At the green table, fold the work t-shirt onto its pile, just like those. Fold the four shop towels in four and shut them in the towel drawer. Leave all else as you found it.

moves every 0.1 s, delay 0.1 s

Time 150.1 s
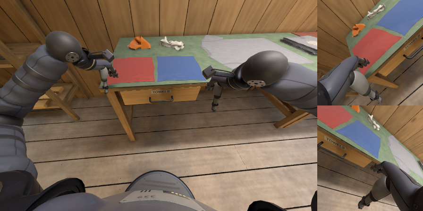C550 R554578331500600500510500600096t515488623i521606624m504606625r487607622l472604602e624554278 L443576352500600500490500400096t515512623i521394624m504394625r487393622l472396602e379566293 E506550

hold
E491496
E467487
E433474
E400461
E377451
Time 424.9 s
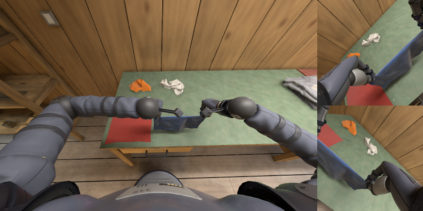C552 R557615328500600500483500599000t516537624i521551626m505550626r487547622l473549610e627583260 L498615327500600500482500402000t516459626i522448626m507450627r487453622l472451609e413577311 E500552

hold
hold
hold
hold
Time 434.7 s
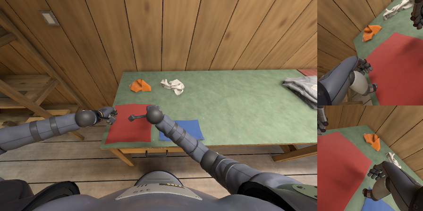C552 R485642341500600503485497599040t515519625i521574626m504574625r487575621l472577610e555624274 L427643338500600503492503400040t515481624i521426625m504426625r487425622l472423609e366567264 E500552

R488522511498500500500 L488521510
R493516507e498496507 L493516506499500501500
R497508503e503497507 L497508502
R500503501500500500500 L499502501
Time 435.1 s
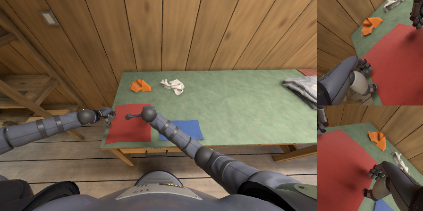C552 R480651345500600500485500599040t515519625i521574626m504574625r487575621l472577610e549622277 L421651342500600500492500400040t515481624i521426625m504426625r487425622l472423609e367569266 E500552

hold
hold
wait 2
L501499499
L501499498
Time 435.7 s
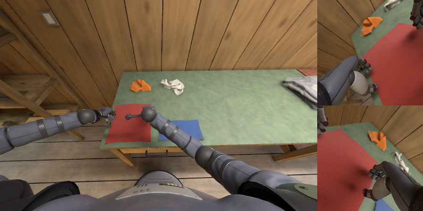C552 R480651345500600500485500599040t515519625i521574626m504574625r487575621l472577610e549622278 L421651342500600500492500400040t515481624i521426625m504426625r487425622l472423609e367569266 E500552

hold
hold
hold
R501502500 L501503500
R501506500 L501506501
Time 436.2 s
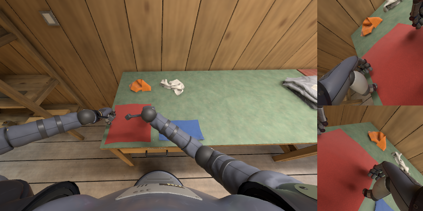C552 R480651345500600500485500599040t515519625i521574626m504574625r487575621l472577610e550622278 L422651342500600500492500400040t515481624i521426625m504426625r487425622l472423609e367569266 E500552

R502510500 L502509501
R502512501 L502511501
R502511501 L502512500
R501510500 L502510500
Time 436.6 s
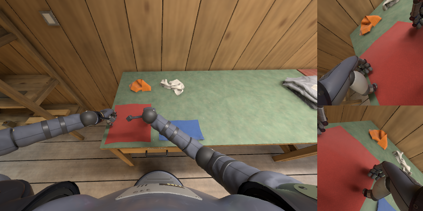C552 R480655346500600500485500599040t515519625i521574626m504574625r487575621l472577610e550622277 L422655342500600500492500400040t515481624i521426625m504426625r487425622l472423609e368571267 E500552

R501508500 L501507501
R501505500 L501505501
R501503500 L500503500
hold
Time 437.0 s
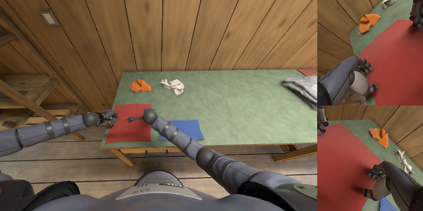C551 R481657346500600500485500599040t516519625i521574626m504574625r487575621l472577610e550623277 L423657343500600500492500400040t515481624i521426625m504426625r487425622l472423609e369573268 E500552

L500502500
Rt499500499
Rt499505500i500495500m500496500r500496500l500497500 Lt500496500i500504500m500504500r500504500l500505500
Ri500494500m500495500r500495500l500496500 Lt500495500m500505500r500505500l500506500
Ri500494500m500495500 Li500504500r500505500l500506500
Rt500506500i500494500m500495500r500496500l501495500 Lt500495500i500504500m500505500r500505500l500505500
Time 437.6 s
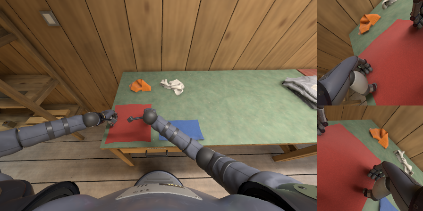C551 R480657346500600500485500599035t515521625i521571626m504571625r487572621l472574610e550623277 L423657343500600500492500400036t515479624i521428625m504429625r487428622l472427609e369573268 E500552

Rt500506500i500494500m500495500r500496500l501495500 Lt500495500i500504500m500505500r500505500l500505500
Rt500507500i500494500m500495500r500496500l500495500 Li500504500m500505500r500505500l500505500
Rt500507500i500493500m500495500r500496500l500495500 Lt501495500i500505500m500505500r500505500l500505500
Rt500507499i500493499m500495500r500496500l500495500 Lt501495500i500504500m500505500r500505500l500505500
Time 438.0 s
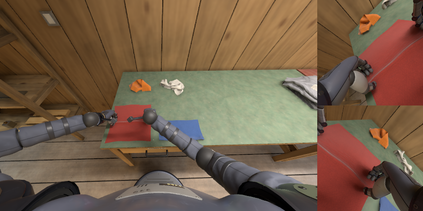C551 R480657346500600500485500599025t515525625i521564626m504566625r487567621l473569610e550623277 L423657343500600500492500400026t514475625i521433625m504434625r487434622l472433609e369573268 E500552

Rt500508499i500493499m500495500r500496500l500494500 Lt501494500i500505500m500505500r500505500l500505500
R500503501t500507499i500494500m500495500r500496500l500494500 Lt500494500i500505500m500505500r500505500l500505500
Ri500496500m500495500r500496500l500494500 Lt500494500i500505500m500505500r500505500l500505500
Rt500505500i500495500m500495500r500496500l500494500 Lt500494500i500505500m500505500r500505500l500505500
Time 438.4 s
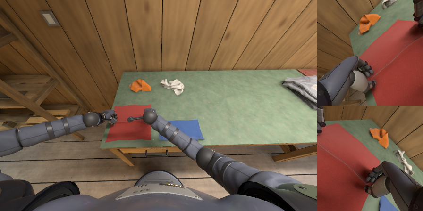C551 R480657346500600500485500599011t515531624i521556625m504560625r487562621l472562610e550623277 L423657343500600500492500400016t515470625i521438625m504440625r487440622l472439609e369573268 E500552

Rt500505500i500494500m500495500r500495500l500494500 Lt500494500i500505500m500505500r500505500l500505500
Rt500505500m500495500r500495500l500494500 Lt500494500i500505500m500505500r500505500l501505500
Rt500506500i500495499m500494500r500495500l500494500 Lt500494500i500505500m500505500r500506500l501505500
Rt500506500m500494500r500495500l500494499 Lt500493500i500506500m500506500r500506500l500505500
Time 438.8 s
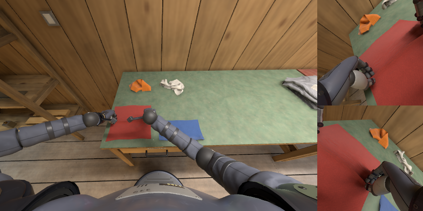C551 R480657346500600500485500599001t515536625i521550625m504554626r487557621l472554610e550623277 L423657343500600500492500400005t515464625i521444626m504446626r487446622l472446609e369573268 E500552

Rt500504499m500494499r500495500 Lt500496499i500507499m500506499r500505500l500504500
Rt501510497i499495498m500496498r500493500 Li500508498m500506499
Rt502524491i498488495m501493496 Lt502481494i499510496m501506497
Rt504536484i497482492m501490495 Lt503468487i498515493m501508495
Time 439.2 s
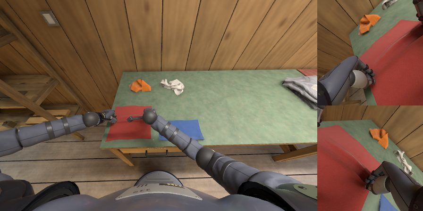C551 R480657346500600500485500599000t515536625i522549625m503551626r487550622l472549609e550622277 L423657343500600500492500400002t514465626i521447626m504449626r487452622l472451609e369573268 E500552

Rt505538481i497481490m501489494 Lt505458480i498520491m501510494
hold
Ri497481491
Rt504535482m503489495
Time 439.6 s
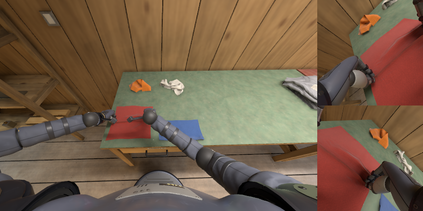C551 R480657346500600500485500599000t515540625i522549625m502550625r487547621l472549609e550623277 L423657343500600500492500400000t514462626i520448626m503451625r487453622l472451609e368573268 E500552

Li499520490
hold
Rt505535482
hold
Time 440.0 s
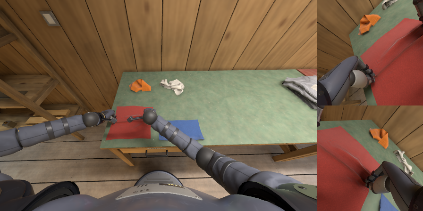C551 R480657346500600500485500599000t515540625i521548625m502549625r487547621l472549609e550623277 L423657343500600500492500400000t515461625i522448626m503451625r487453622l472451609e369573268 E500552

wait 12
R501497501 L500497500
R501490501 L500491500
R501481501 L499482501e496488499
R500476500 L499476500
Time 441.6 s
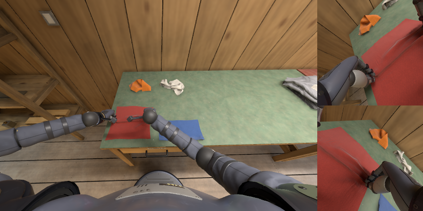C552 R481656346500600500485500599000t515541624i521549625m502549626r487547621l472549609e550622277 L423655343500600500492500400000t515461625i522448626m503451625r487453622l472451609e368572267 E500552

R500476500 L500475500
R500479500 L500479500
R501484501 L500485501
R500489501 L500490501
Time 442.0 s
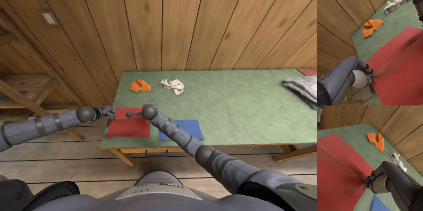C551 R480645346500600500485500599000t515541624i521549625m502549626r487547621l472549609e549621280 L423645343500600500492500400000t515461625i522448626m503451625r487453622l472451609e366566266 E500552

L500495500
R500498500
hold
L500500500
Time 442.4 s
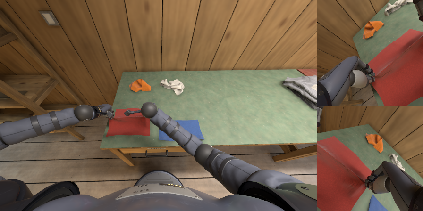C552 R481643346500600500485500599000t515541624i521549625m502549626r487547621l472549609e549620280 L423643343500600500492500400000t515461625i522448626m503451625r487453622l472451609e366566266 E500552

R501499500 L500499500
R501493500 L500493500
R501486501 L501485501
R502478502e500493510 L502477503
R503473503e505489517 L503472504
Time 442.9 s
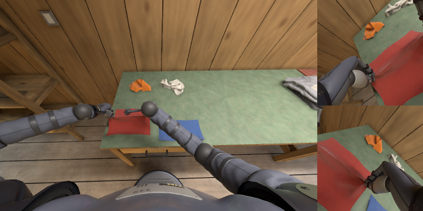C552 R481639346500600500485500599000t515541624i521549625m502549626r487547621l472549609e549619282 L423639343500600500492500400000t515461625i522448626m503451625r487453622l472451609e366564265 E500552

R504471504e507485522 L504471506
R506471505e504486519 L505471508
R507472508e501488515 L506472511
R507474511e500489515 L507474512
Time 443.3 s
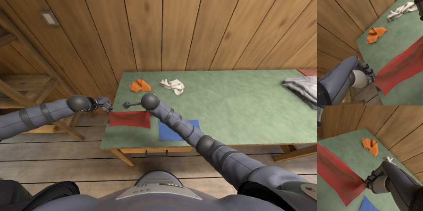C552 R482628348500600500485500599000t515541624i521549625m502549626r487547621l472549609e550615288 L424628346500600500492500400000t515461625i522448626m503451625r487453622l472451609e365562266 E500552

R507478512e504486517 L507478513
R507481512e509484518 L507481513
R506486510e510485516 L506486511
R505491508e508489511 L504491508
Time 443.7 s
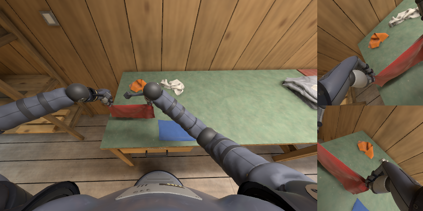C552 R485619353500600500485500599000t515541624i521549625m502549626r487547621l472549609e552609295 L427619351500600500492500400000t515461625i522448626m503451625r487453622l472451609e367560271 E500552

Re504495505 L502496504
hold
hold
hold
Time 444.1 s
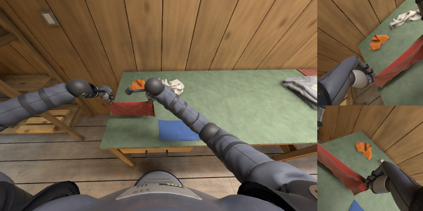C552 R486616355500600500485500599000t515541624i521549625m502549626r487547621l472549609e554606298 L428616353500600500492500400000t515461625i522448626m503451625r487453622l472451609e368560273 E500552

hold
hold
hold
hold
